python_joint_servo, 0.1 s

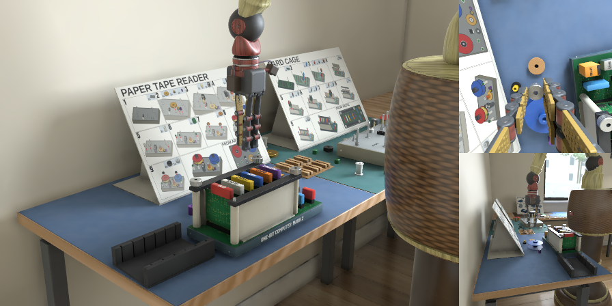R joints -8 27 43 89 -1 21 -67, 549 73 137, 1 -1 -100, -97 25 -1, 22. Torso joints 363. Base. Camera -224 1118 538, 59 -74 -32, -79 -62 -1
arm.servo_j([-0.142, 0.480, 0.742, 1.548, -0.019, 0.360, -1.162])
arm.gripper.move(0.022)
torso.move(0.363)
base.move(0.000, 0.000, 0.000)

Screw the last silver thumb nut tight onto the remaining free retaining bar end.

arm.servo_j([-0.215, 0.418, 0.738, 1.598, 0.004, 0.379, -1.459])
arm.gripper.move(0.000)
